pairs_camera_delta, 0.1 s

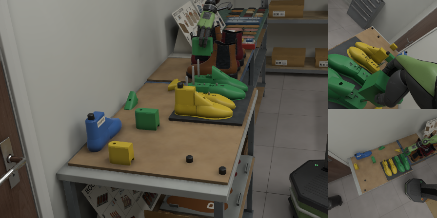R 188 -302 1875, -11 88 46, -33 40 -85, 39, tips 13 20 124, 22 74 125, 5 74 125, -10 43 56. Base. Camera 746, -7 -91 -41

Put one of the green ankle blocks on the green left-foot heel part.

position x=+0 y=+2 z=+0 rotation rx=+0.0 ry=+0.0 rz=+0.1 grip=-15 thumb thumb_x=+4 thumb_y=+45 thumb_z=-19 index index_x=-2 index_y=-25 index_z=-7 middle middle_x=+0 middle_y=-24 middle_z=-9 ring ring_x=+0 ring_y=-1 ring_z=+1 | base forward=+0 left=+0 turn_left=+0.0
